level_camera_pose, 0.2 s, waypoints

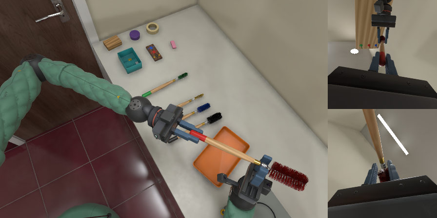R 278 523 87, -5 -95 31, -53 -24 -81, 28. L 117 566 178, 85 -21 -49, 51 7 86, 17. Camera 927, 3 91 42, 100 -4 0
R570631272495405531447476419028 L529642294585479451551507586017

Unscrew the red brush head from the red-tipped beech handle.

R569631272496406533447474419028 L529641295584479451550496587000
